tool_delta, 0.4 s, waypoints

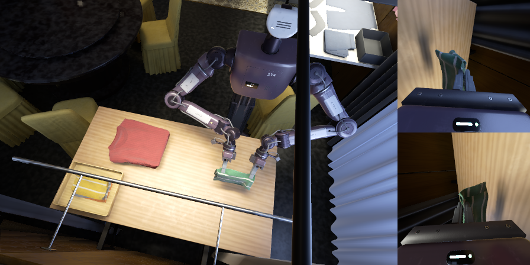R 184 1208 384, -17 67 -72, 14 74 65, 3. L 333 1207 353, -32 66 -68, -13 -74 -65, 4. Base. Camera 2265, 4 89 45, 100 -4 0

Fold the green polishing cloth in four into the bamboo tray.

R498500500500499499501 L502500499501500500502 B501491500
